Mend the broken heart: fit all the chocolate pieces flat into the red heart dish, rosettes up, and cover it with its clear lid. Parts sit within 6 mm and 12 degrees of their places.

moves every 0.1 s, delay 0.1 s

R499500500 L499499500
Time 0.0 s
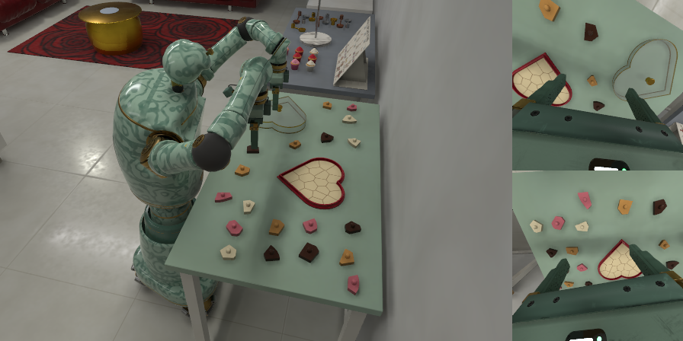C542 R496675487501600500504500600110e470639421 L514689560500600500506500600110e487645627

R499497500 L499497500
R498491500e498493501 L498491500e494486499
R498484500500500499500e496485501 L498484500500500499500e489475498
R497477500e494479502 L497476500e488470497
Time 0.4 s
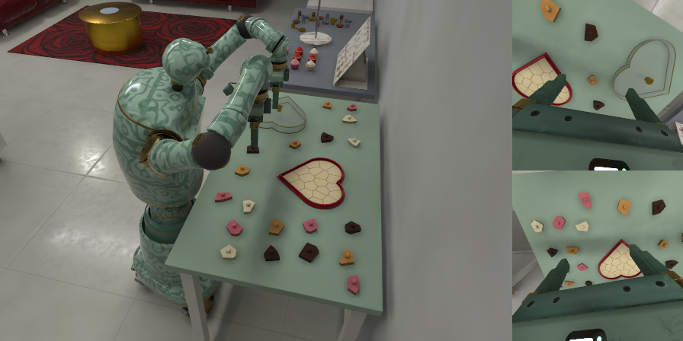C542 R496673487501600500504500600110e470638422 L514687560500600500506500600110e486643627

R497473500e493476504 L498473500e488470496
R499476500e494478503 L500476500e490473496
R501480500e495480502 L500480501e493477497
R500479500e495479503 L500479500e493477497
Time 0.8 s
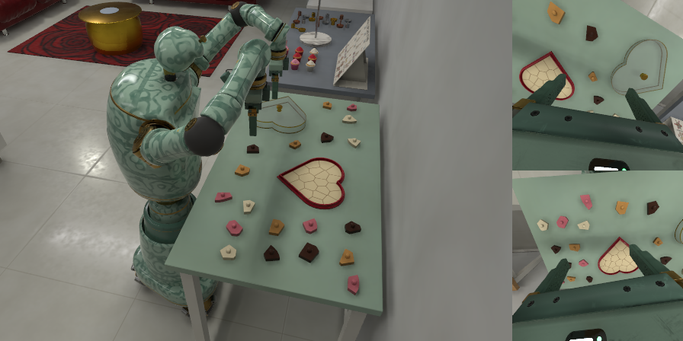C542 R495663487501600500504500600110e467629423 L513677560500600500506500600110e481630625

R499480500e495479502 L499480500e494478497
R499480500e495479502 L499479500e494478497
R500480500e495479502 L500480500e495478497
R501480500e495478503 L500480500e495478497
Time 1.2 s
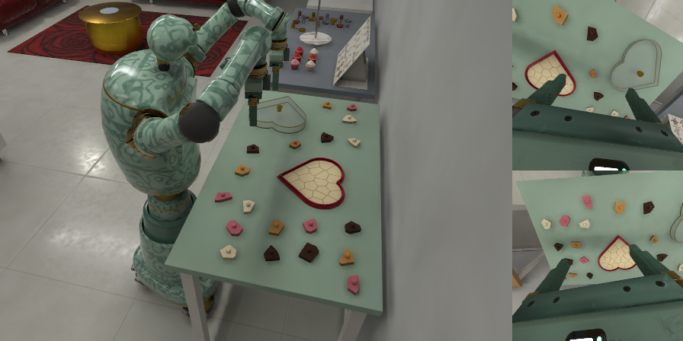C542 R495653487501600500504500600110e465620424 L513667560500600500506500600110e478620624

R501480500e496479502 L500480500e495478497
R500481500e496480502 L500481500e496478497
R500485500e497481501 L501486500e497481498
R501492500e499488500 L501492501500500500500e499488498
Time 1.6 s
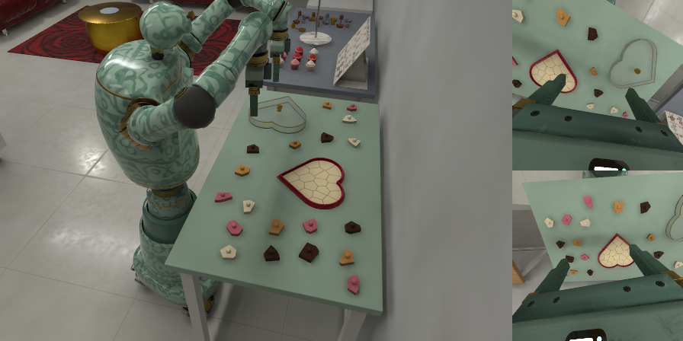C542 R495645487501600500504500600110e463610425 L514659560500600500506500600110e476611623

R501498500500500500500 L501498501e500495499
L500500500
L500499499500500500500
hold
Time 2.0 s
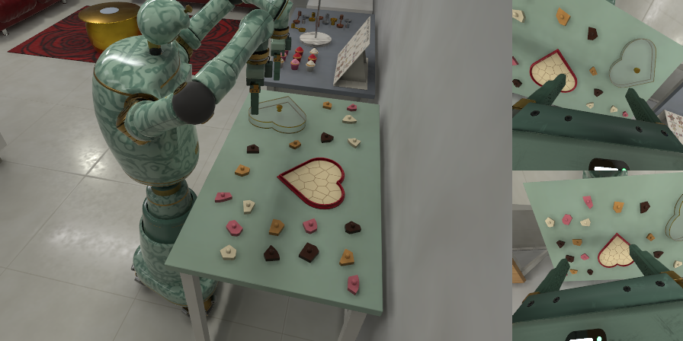C542 R496644487501600500504500600110e463608425 L514659561500600500506500600110e476608622

hold
B500499504
B502498515
B505496529
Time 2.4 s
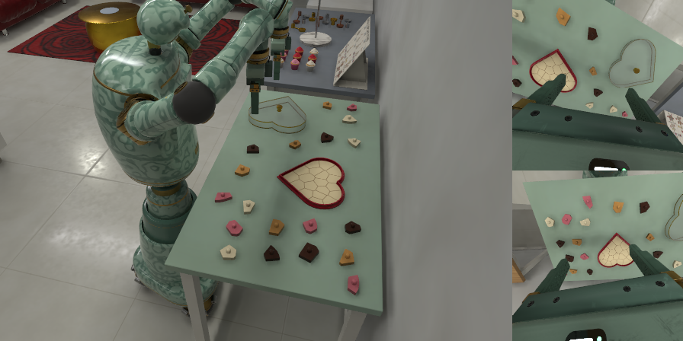C542 R496644488501600500503500600110e463608425 L514658561500600500505500600110e476608622

B507494544
L500500501 B509493556
B510492565
B511491570
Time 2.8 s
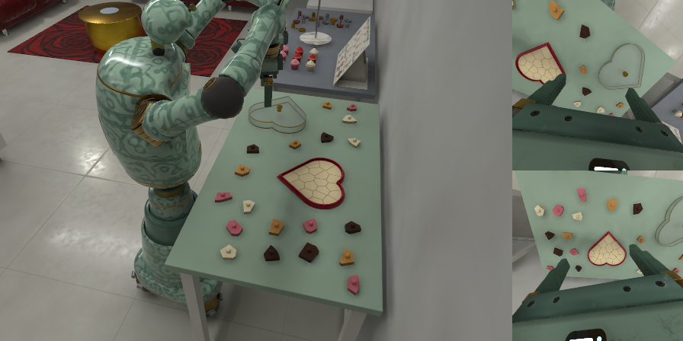C542 R505644498501600500489500599110e478608431 L511658574500600500491500600110e466608628

B512491571
B511491567
B509492560
B508494550
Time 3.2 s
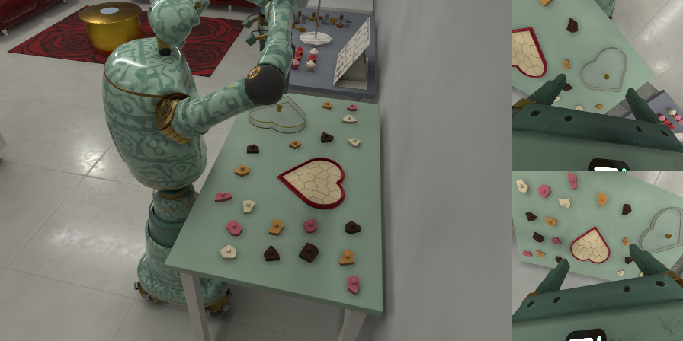C542 R514644516501600500469500595110e502607444 L505658591500600500471500596110e449608635

R498499499500500500500 B506495537
B503497521
hold
hold
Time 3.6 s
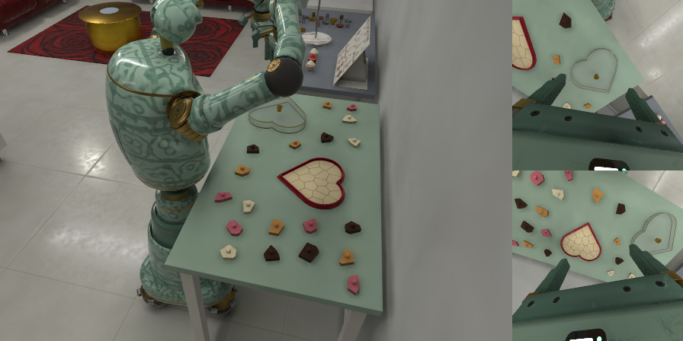C542 R516644525501600500460500592110e513607454 L500658599500600500462500592110e439608638

hold
hold
hold
R501505495500502500500 L497500501
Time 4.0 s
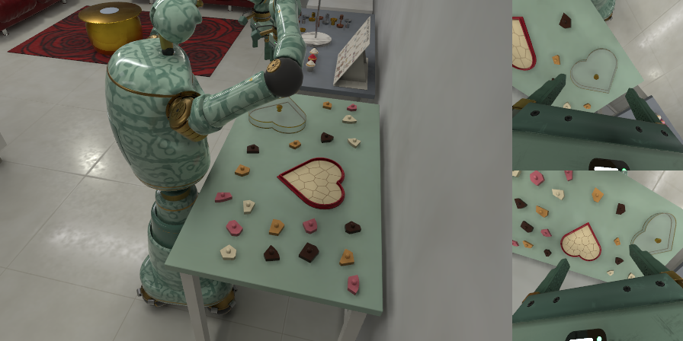C542 R516644525501600500460500592110e513607454 L500658599500600500462500592110e439608638

R503512489500505500460 L494499503
R506523479500510500460 L489499506
R509532471500515500460 L484500509
R511538465500517500460 L482500511
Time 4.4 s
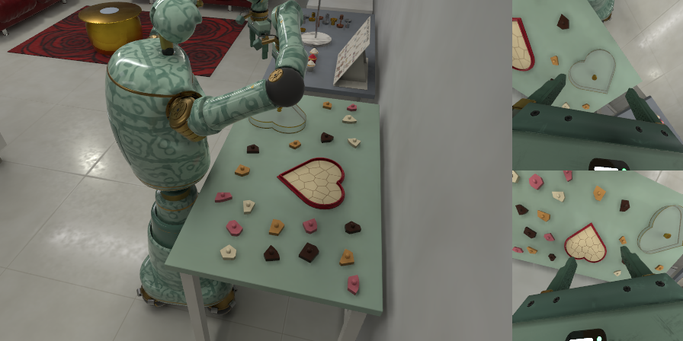C542 R518652518501600500471500596070e514611449 L497658601500600500462500592110e437608639

R512540464500518500468 L481499511
R512542463499519500500 L480499511
R512542463499519500500 L480500512
R512541463500519500500 L480499512
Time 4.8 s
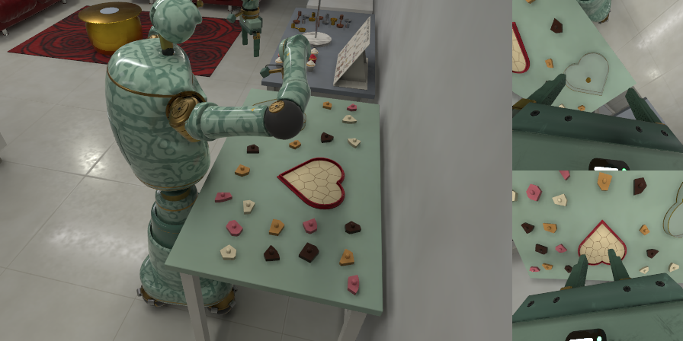C542 R523667505501600500495500600038e513624433 L490658605500600500462500592110e429609644

R512541463500519500500 L480499512
R512541463500518500500 L480499512
R512542463499518500500 L481500512
R512542463499519500500 L481500512
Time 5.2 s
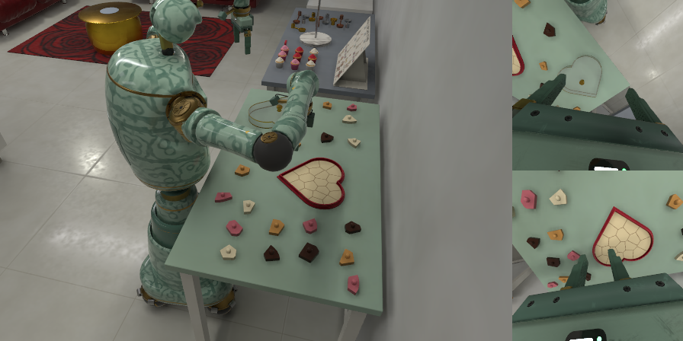C542 R530688487500600500526499597038e507637420 L480658611501600500462500592110e420611649

R512541463500519500500 L480500512
R512541463500518500500 L480499512
R512541463499518500500 L480499511
R513541463499519499500 L481500511e478504504
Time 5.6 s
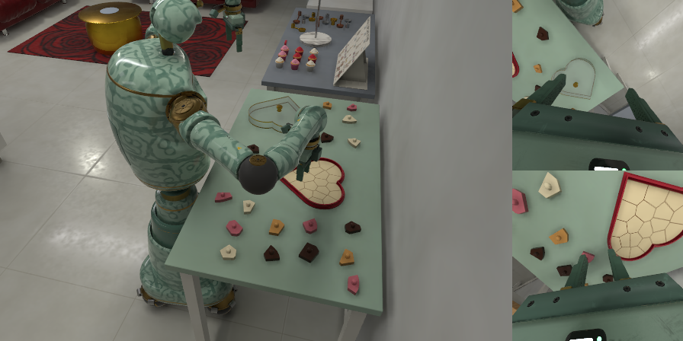C542 R536706471499600500552500585038e498647410 L472658616501600500462500592110e411614652

R513541463499519499500 L481500512e474496499
R512539465500518499500 L481499512e472489494
R511536468500516499500 L483499510e473486491
R508528476500512499500 L488500507e481490493
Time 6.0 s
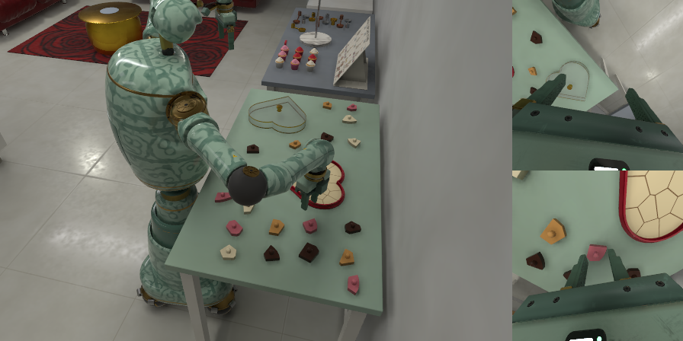C542 R541724455500600500573500568038e492652406 L464658621501600500462500592110e400613652

R506519485500507499500 L493500505e490495496
R504509494 Le496498499
R502502499500501500500 L498499501
hold
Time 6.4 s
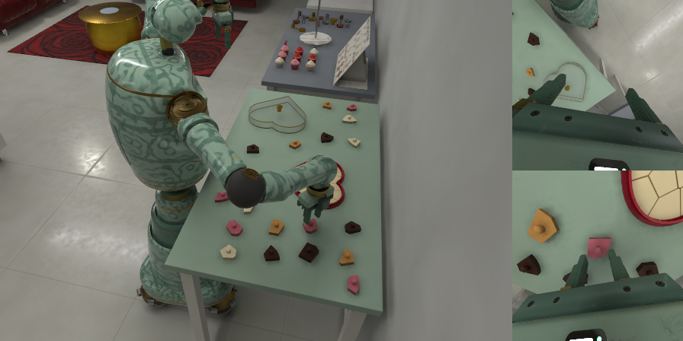C542 R544731450500600500579500561038e491653405 L461658623500600500462500592110e394611650

hold
L500500500
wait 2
R500499501
hold
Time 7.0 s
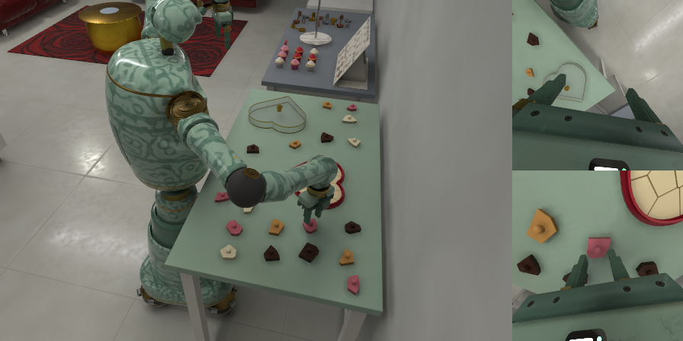C542 R544731450500600500579500561038e491653405 L461658623500600500462500592110e394611650

hold
hold
R499506501
R499513501
R499516500
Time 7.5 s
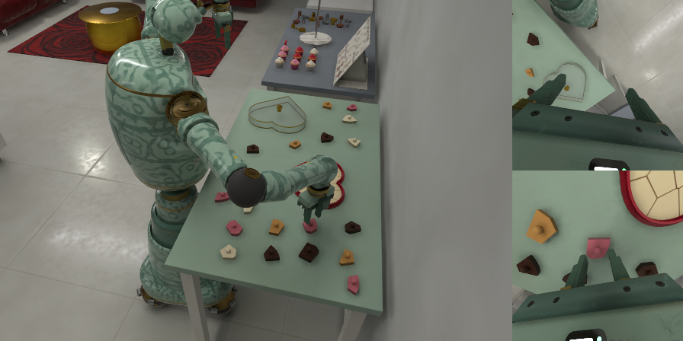C542 R544732450500600500579500561038e492653405 L461658623500600500462500592110e394611650

R499515500
R499510500
hold
hold
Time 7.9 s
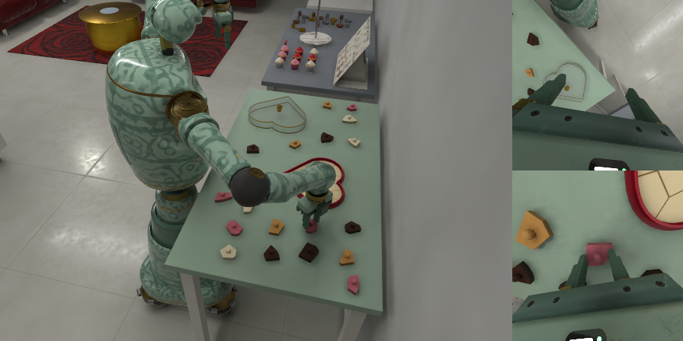C542 R544738451500600500579500561038e494654407 L461658623500600500462500592110e394611650

R500500500500500499462
hold
hold
hold
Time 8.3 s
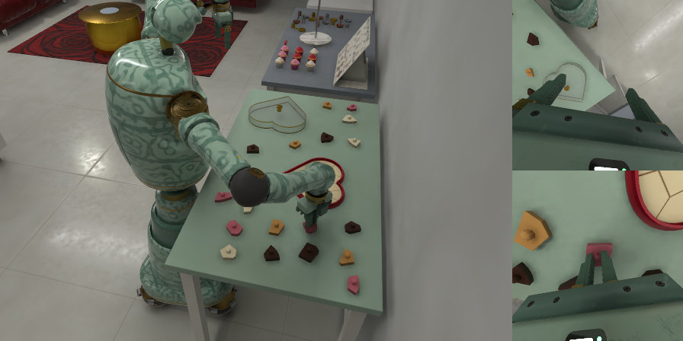C542 R543738451500600500579500561014e493654407 L461658623500600500462500592110e394611650

R500497501
R503484506500502500500
R507471514500505500500
R513469527499510501500
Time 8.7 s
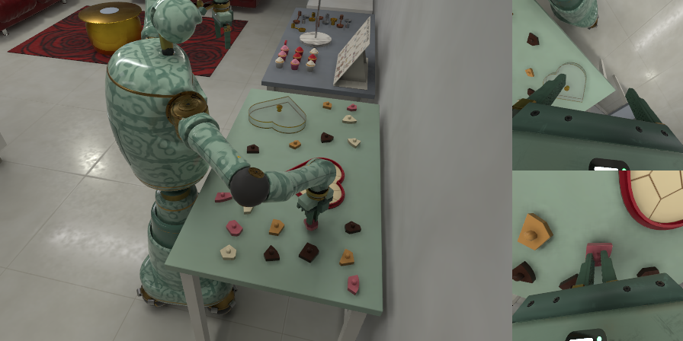C542 R544734452501600500581499559013e493653406 L461658623500600500462500592110e394611650

R519475539499514501500e531490523
R524485546500516500500e537490531
R526495549500517499500
R526499549500517499500
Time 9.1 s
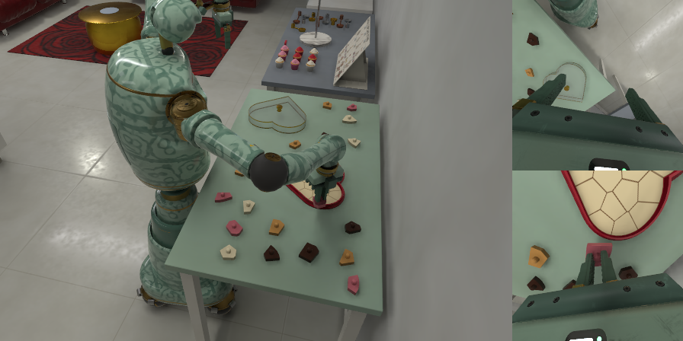C542 R553725470500600500591501541013e505650415 L461659623500600500462500592110e394611650

R525499550500518499500
R525499550500518499500
R525500550500517499500
R525500548501517499500
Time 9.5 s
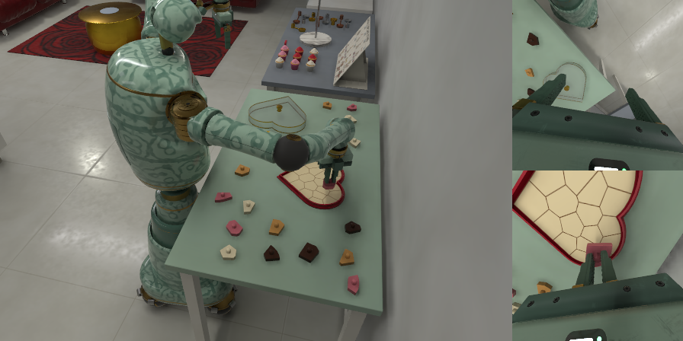C542 R563725491499600499599501515013e519650434 L461658623500600500462500592110e394611650

R522501543501515499500
R516507531500511498500
R510513519500507498500
R505510508
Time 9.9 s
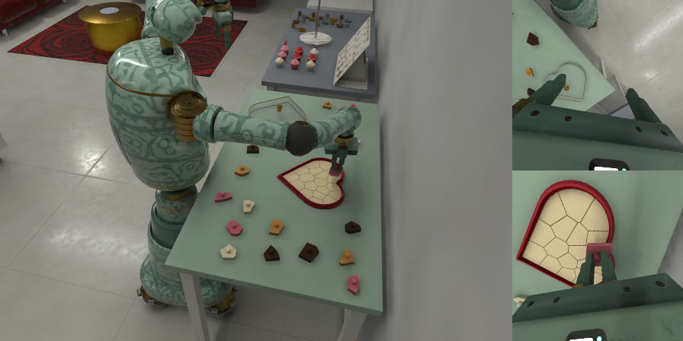C542 R571727508500600499600500495013e526652453 L461658623500600500462500592110e394611650

R501504502501501500500
hold
hold
hold
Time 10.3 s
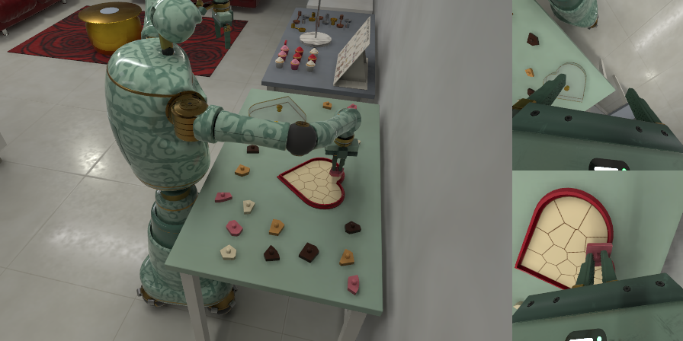C542 R572729509500600500600500494013e527654455 L461658623500600500462500592110e394611650

hold
R500499499
R500499498
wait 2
R499500500
hold
R497500501499501500500
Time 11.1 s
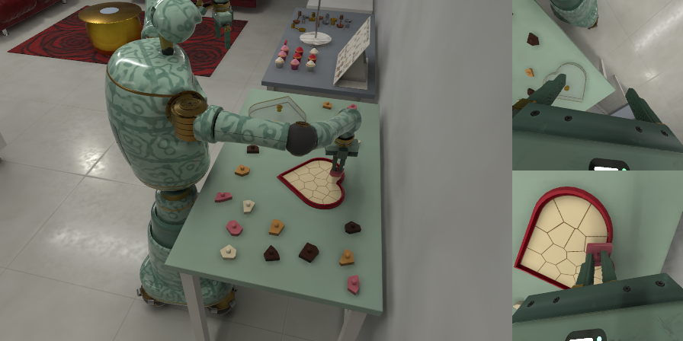C542 R572729509500600500600500494013e527654455 L461658623500600500462500592110e394611650

R494501504500502500500
R494504505
R496508502500501500500
R499510500
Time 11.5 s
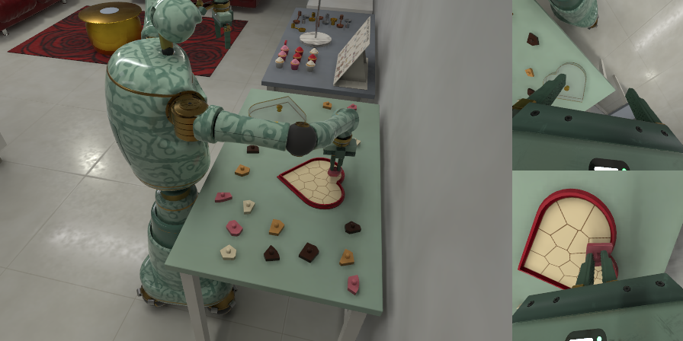C542 R570730510500600500600500492013e527655455 L461658623500600500462500592110e394611650

R500511499
R500510499
R501510499
R501509499
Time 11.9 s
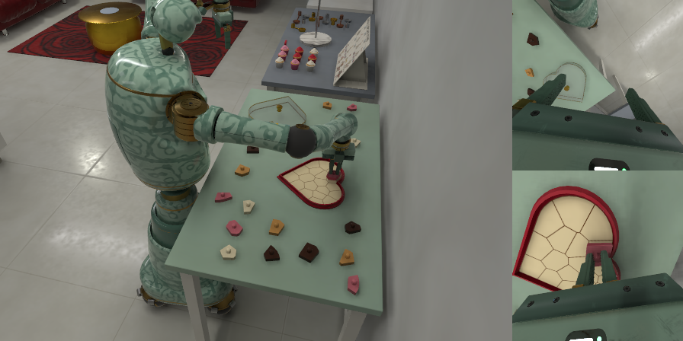C542 R570734510500600500600500491013e527657456 L461658623500600500462500592110e394611650

R500505500
R500502500500500500511
hold
hold
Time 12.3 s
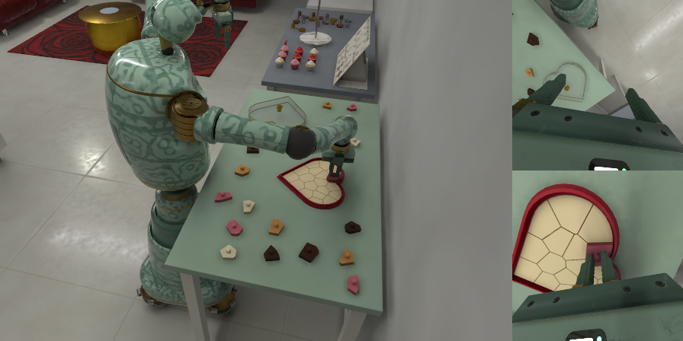C542 R570737510500600500600500491018e527659457 L461658623500600500462500592110e394611650

hold
R499493500
R499483500
R500479496500499500500
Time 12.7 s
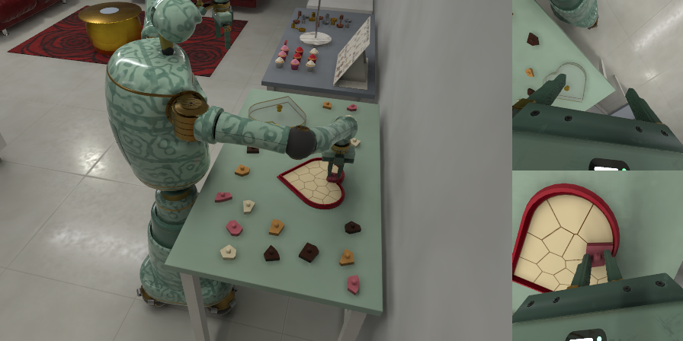C542 R570737510499600500600501491024e527658456 L461658623500600500462500592110e394611650

R501482490500496500500
R502489479500493500513
R503495465500488500500
R504498454500485500500
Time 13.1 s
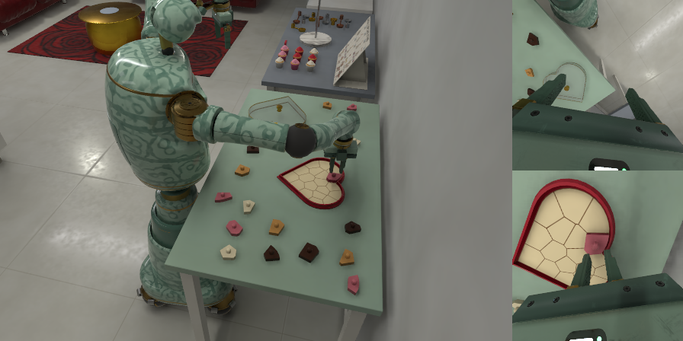C542 R571729505500600500600500497032e526654452 L461658623500600500462500592110e394611650

R504499450500483500500
R504500449500482501500
R505500448500482501500
R505500447500483500500
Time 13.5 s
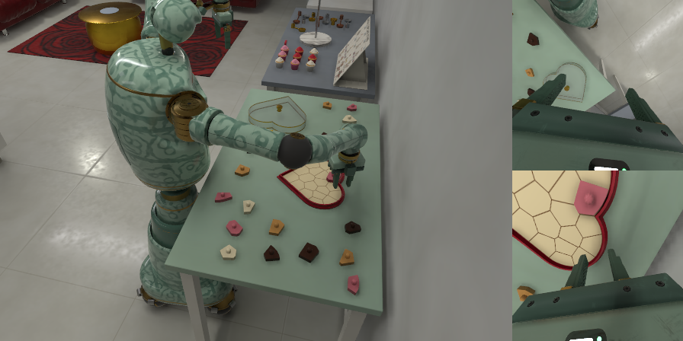C542 R573729485500600500598500522037e521653438 L461658623500600500462500592110e394611650

R504500447500483500500
R504499449500483500500
R505499452499483500500
R504501461499486500500
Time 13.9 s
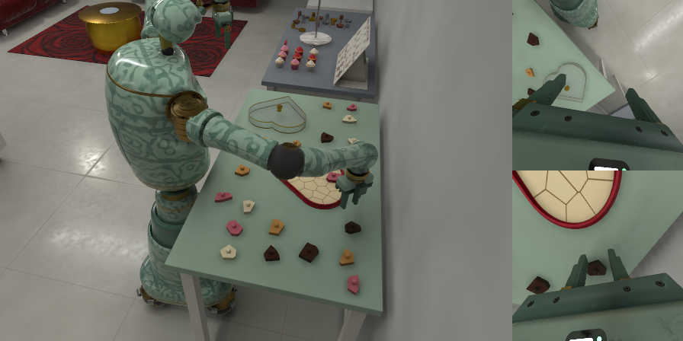C542 R576729462500600501589500546037e515652428 L461658623500600500462500592110e394611650

R502503474500491500500
R501503485500495500500
hold
hold
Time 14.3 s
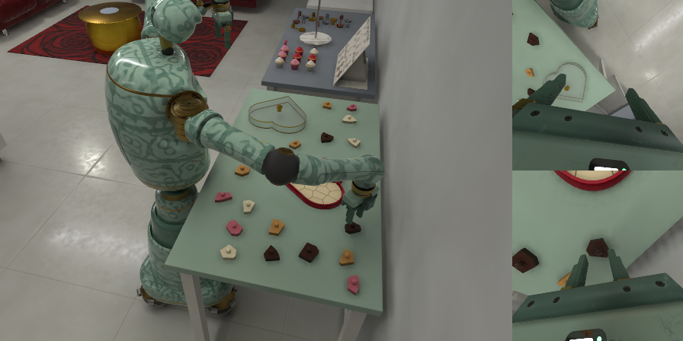C542 R577730450500600500581500559037e513653424 L461658623500600500462500592110e394611650

hold
hold
R500507500
R501515501
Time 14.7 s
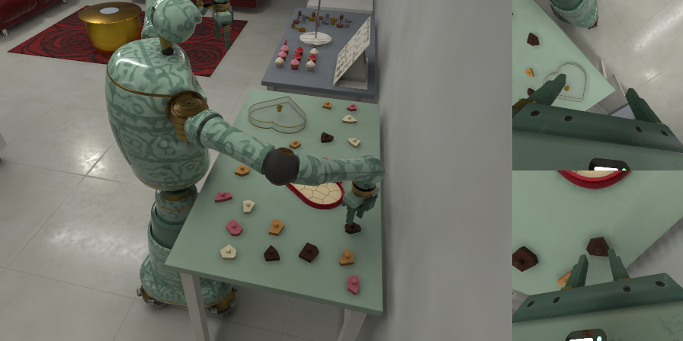C542 R577730450500600500581500559037e513653424 L461658623500600500462500592110e394611650

R501518501
R501516501
R500510500
R500503500500500500463
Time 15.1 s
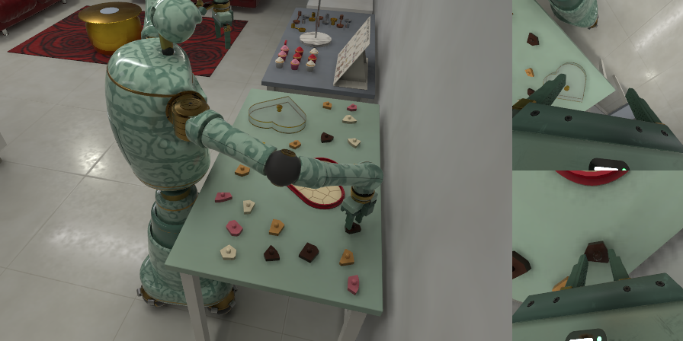C542 R578737450500600500581500559037e514656427 L461658623500600500462500592110e394611650

R499500500
hold
hold
R500497500500501500500
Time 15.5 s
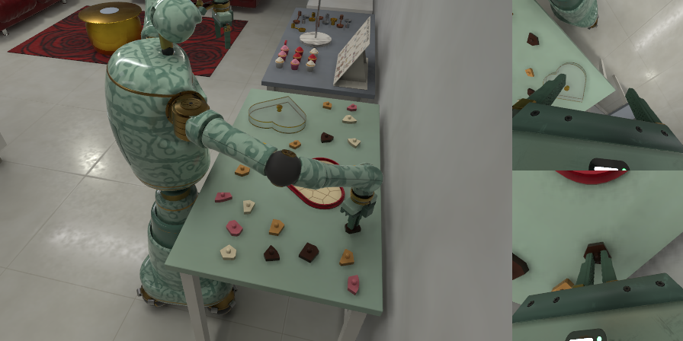C542 R578738450500600500581500559013e514656427 L461658623500600500462500592110e394611650

R499484502500505500500
R498471505500510500500
R496469510500519500500e497485495
R494474515500528500500e500488498
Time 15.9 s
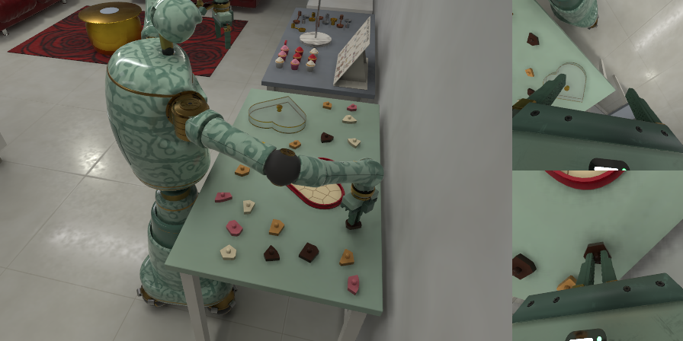C542 R577732451500600500585500553013e513654425 L461658623500600500462500592110e394611650

R494485518500533500500e499493499
R493495519500536500500
R493500519500536500500
R493500519500536500500
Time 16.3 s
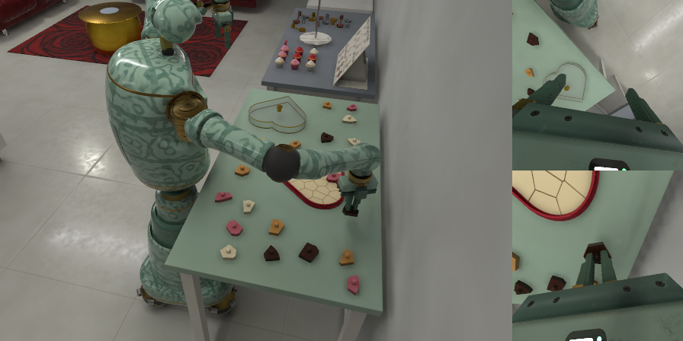C542 R575725458500600500600500509013e513650425 L461658623500600500462500592110e394611650

R493500519500536500500
R493499519500537500500
R493499519500537500500
R493500519500536500500
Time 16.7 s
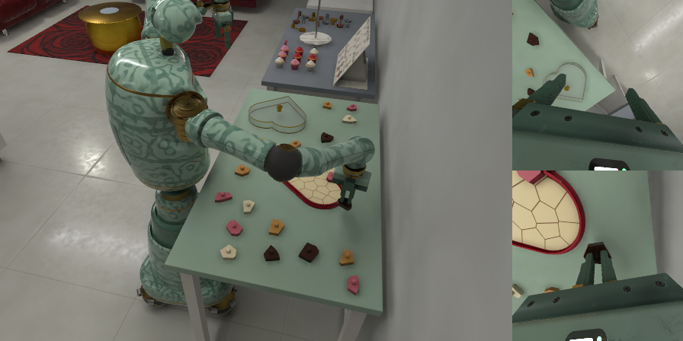C542 R572725466500600500590500456013e514651426 L461658623500600500462500592110e394611650

R493500519500536500500
R493499519500537500500
R493500519500537500500
R493500519500537500500
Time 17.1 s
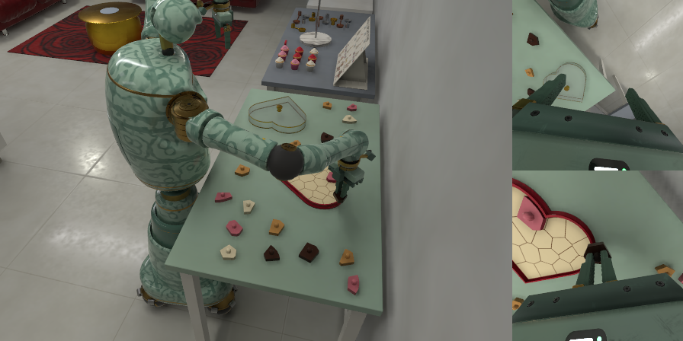C542 R569725473500600500559500419013e515652428 L461658623500600500462500592110e394611650

R493499519500536500500
R493499519500536500500e505500508
R493500519500537500500
R493499519500537499500
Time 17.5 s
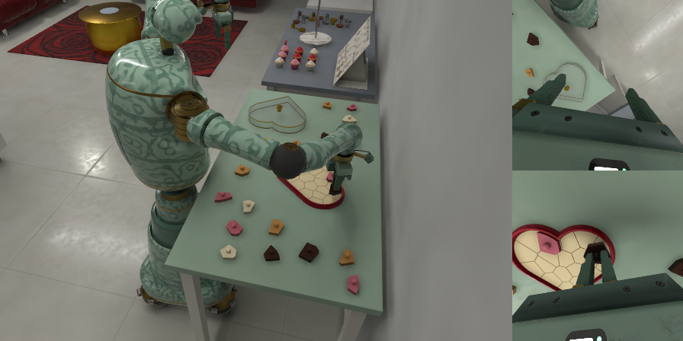C542 R566725483499600500502500400013e517653431 L461658623500600500462500592110e394611650

R493500519499536500500
R493500519500536500500
R493500519500537500500
R493499518500537500500
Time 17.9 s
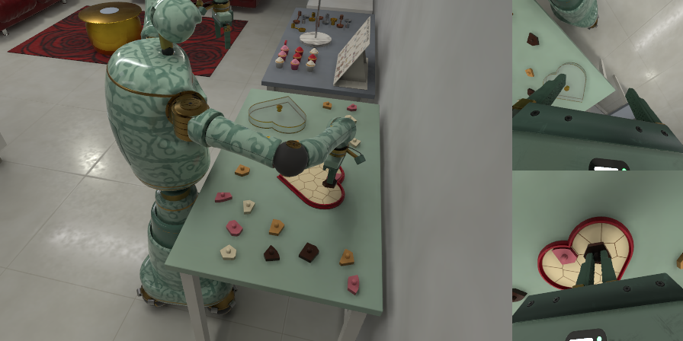C542 R563725491500600500449500414013e519655435 L461658623500600500462500592110e394611650

R493499519500536500500
R493500519500536500500
R493500518500535500500
R495500517500532500500
